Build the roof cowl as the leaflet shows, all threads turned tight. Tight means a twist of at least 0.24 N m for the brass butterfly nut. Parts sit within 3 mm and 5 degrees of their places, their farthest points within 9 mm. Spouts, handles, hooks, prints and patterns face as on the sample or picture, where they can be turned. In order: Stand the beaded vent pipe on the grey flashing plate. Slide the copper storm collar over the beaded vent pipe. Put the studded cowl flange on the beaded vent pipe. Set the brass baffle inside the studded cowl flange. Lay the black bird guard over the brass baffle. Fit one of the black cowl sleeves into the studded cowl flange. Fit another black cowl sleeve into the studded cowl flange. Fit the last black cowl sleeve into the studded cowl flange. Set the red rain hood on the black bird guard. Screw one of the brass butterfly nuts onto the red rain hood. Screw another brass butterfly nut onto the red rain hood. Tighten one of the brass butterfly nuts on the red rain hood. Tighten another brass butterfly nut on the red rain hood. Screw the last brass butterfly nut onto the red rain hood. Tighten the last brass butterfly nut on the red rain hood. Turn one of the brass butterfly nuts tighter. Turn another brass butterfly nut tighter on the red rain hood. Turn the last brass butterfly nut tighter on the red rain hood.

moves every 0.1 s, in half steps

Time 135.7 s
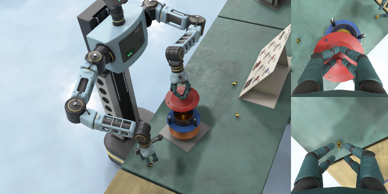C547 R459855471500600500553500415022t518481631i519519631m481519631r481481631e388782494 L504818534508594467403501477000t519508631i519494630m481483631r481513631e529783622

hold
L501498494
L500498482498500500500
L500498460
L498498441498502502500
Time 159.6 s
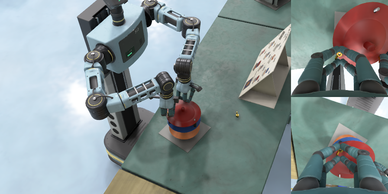C547 R487826515500600500533500594000t518495631i519508630m481508630r481495630e414777493 L509827537500600500430500429000t519505631i519494631m481496630r481508630e522779612

R500498504500616500500 L500498504500616502500
R500498502500572500500i500497499 L500500504498572500500
Rt500501499
Lt500495498i500510496m500506498r500494498
Lt500497499i500507498m500503499r500497499
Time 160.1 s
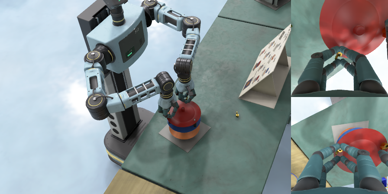C547 R487826515500600500576500565000t518495630i519508630m481508630r481495630e414777493 L509827537500600500404500473000t519505631i519494631m481496630r481508630e522778613

Li500506498m500502499
R500498504500492500500 L500498504500492500500
R499494506500454500500 L502494504500452500500i500507497m500503499
R499490508500410500500 L502490504500406500500m500504498r500496498e496508496
R499484508500376500500t500502499m500496499 L502484504500374500500t500496498i500508496r500495498e496506496
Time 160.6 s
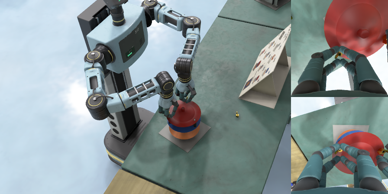C547 R487826515500600500559500581000t518495630i519508630m481508630r481495630e414777493 L509826537500600500413500451000t519506631i519493632m481495630r481508630e522778613

R499482506500364500500 L500482504500360500500t500495498i500509496m500506498r500494498
R500484504498360500500 L500484504500356500500t500494497i500510495m500506497r500494497
R500488502498358500500 L500488502500356500500i500511495m500507497r500493497
R500492502500358500500 L498494502500356500500t500493497i500512495m500508496r500492497
R500496504500358500500e504496500 L498496502500356500500r500492497
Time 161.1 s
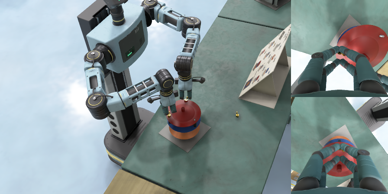C547 R487823515500600500462500592000t518495630i519508630m481508630r481494630e414777493 L509824537500600500498500400000t519505631i519494631m481496630r481508630e522779612

R500498504500358500500 L498498504500356500500t500497499i500507498m500503499r500497499
R500498504498358500500 L500498504500356500500i500506498
R500498504500360500500 L500500504500354500500i500506497m500502499
R500498502500360500500 L500500504500354500500m500503498
R498500502500360500500 L500498504500356500500t500497498
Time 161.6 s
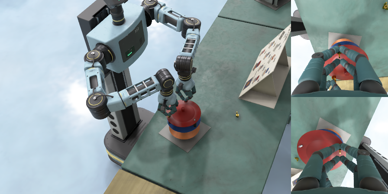C547 R487823516500600500401500514000t518495630i519508630m481508630r481494630e415776493 L509824537500600500587500451000t519506631i519494632m481495631r481508631e522779612

R498500502500358500500 L500500504500356500500i500505497
R498506504500358500500 L500506502500356500500
R500512504500358500500e500500498 L498514502500354500500t500497499
R500518504500358498500 L500518502500354500500t500498499
R500518502500374498500 L500518504500370500500
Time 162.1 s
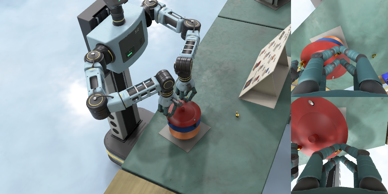C547 R487825516500600500439500421000t518495630i519508630m481508630r481494630e415777493 L509826537500600500585500553000t519506631i519494631m481495630r481508631e521782612

R500512502500452500500 L500512504500450500500
R500508502500540500500 L498508504500542500500
R500502502500606500500 L500502504500608500500
R500500504500632500500 L500500504500636500500
R498498504500640500500 L500498504500642500500i500504498
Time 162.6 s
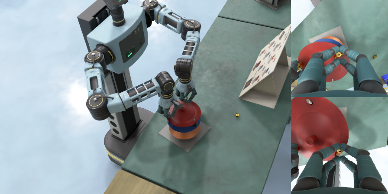C547 R487827515500600501424500435000t518495630i519508630m481508630r481494630e414778493 L509828537500600500594500534000t519506631i519494631m481495630r481508631e522783612

R498498504500640500500e500498500 L500498502500644500500
R500498502498642500500 L500498502500644500500t500495498i500509496m500507497r500493497
R500500504500642500500i500497499 L498500504500644502500t500494497i500510495m500508496r500492496
R500500504500642500500 L498500504500644502500i500511495
R500500504500642500500 L500498504500644500500t500494498
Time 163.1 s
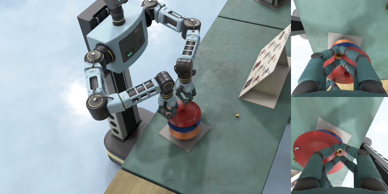C547 R487827515500600500406500533000t518495630i519508630m481508630r481494630e414778493 L509828537500600500575500434000t519506630i519494631m481496630r481508630e522780612

R500498504500642500500e504496500 L500498504500646500500
R500498504500642500500i500497499 L500498504498646500500t500493498
R500498504500640500500 L500498504498644500500
R500498504500640500500 L502498504498644500500i500511496
R500498504500642500500 L502500504500644500500
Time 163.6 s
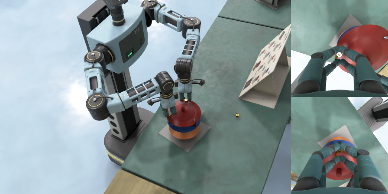C547 R487827515500600500481500598000t518495630i519508630m481508630r481494630e414778493 L509827537500600500479500402000t519505631i519494631m481496630r481508630e522779613

R500500502500642500500 L502500504500644500500i500512495
R502500502500642500500e504496500 L500500504500644500500m500507497
R502498502500626500500 L500498504500630500500e498502498
R502494502500548500500 L500494504500552500500
R500488502500460500500 L500488504500460500500
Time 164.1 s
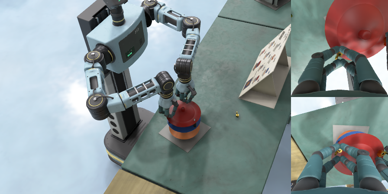C547 R487827515500600500565500576000t518495630i519508630m481508630r481494630e414778493 L509827537500600500409500458000t519505631i519494631m481496630r481508630e522778613

R500482502500394500500 L500482504500394500500t499494497i500510495m500506497r500493497
R498480504500368500500 L500480504500368500500t499493497i500511495m500507497r500492497
R498482504500360500500 L498482502500360500500i500512495m500508497
R500488504500358500500e504492500 L500488502500358500500t500493497
R500492502500358500500 L500494502500358500500e496506496
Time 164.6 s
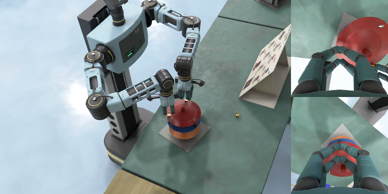C547 R487823515500600501481500598000t518495630i519508630m481508630r481494630e414777493 L509824537500600500476500403000t518505631i519494632m481496630r481508630e522777612

R500496502498358500500 L500498504500358500500
R500498504498358500500 L500498504500358498500t500496498i500508496m500504498r500496498
R500498504498358500500 L498498504500358498500t500497499i500506497m500502499r500497499
R500500504500358500500 L498498502500358500500
R498500502500358500500e502496500 L498500502500360500500t500497498i500505497
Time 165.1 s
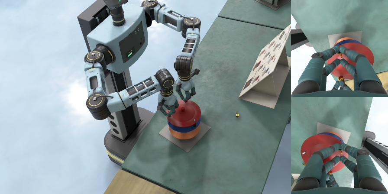C547 R487823515500600500406500533000t518495630i519508630m481508630r481494630e415777493 L509824537500600500572500431000t519506631i519494632m481496630r481509631e522779612

R500498502500360500500 L500500504500360500500t500497498
R500498502500360500500 L500500504500358500500e496512496
R500506504500358500500 L500506504500358500500
R498514504500358500500 L500512504500358500500
R498518504500358500500 L500518502500358500500t500498499
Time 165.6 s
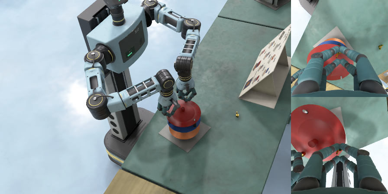C547 R487824516500600501424500435000t518495630i519508630m481508630r481494630e415777493 L509825537500600500596500528000t519506631i519494631m481496630r481509631e522781612

R498518502500374500500 L500518502500374500500i500505498
R500512502500452500500 L500514504500452500500
R500508502500540498500m500497499 L500508504500540500500
R500502504498606498500e502494500 L500504504500606500500
R500500504498632500500 L498500504500632500500i500504498
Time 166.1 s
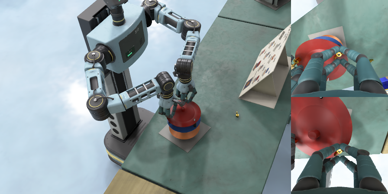C547 R487827515500600500439500421000t518495630i519508630m481508630r481494630e414779493 L509828537500600500588500547000t519506631i519494631m481496630r481509631e522782612

R500498502500640500500 L500498504498640500500
R500498502500642500500 L500498502498642500500t500496499i500507497m500505498r500495498
R500498502500642500500 L500498502500642500500t500494497i500510495m500508496r500491496
R500498502500642500500 L500498504500642500500i500511495
R500498502500642500500 L500498504500642500500t500494497
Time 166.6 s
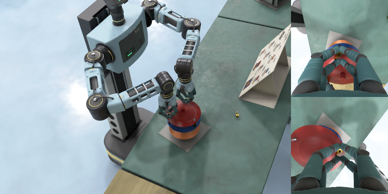C547 R487827515500600500401500512000t518495630i519508630m481508631r481495630e414778493 L509828537500600500585500448000t519506630i519494631m481496630r481508630e522780612

R500500502500642500500 L500500504500642500500
R500500504500642500500 L500500504500642500500
R500500504500642500500e502498500 L500498504500642500500t500493498
R500498504500642500500m500497498 L500498504500642500500i500511496
R500498504500642500500 L500498504498642500500
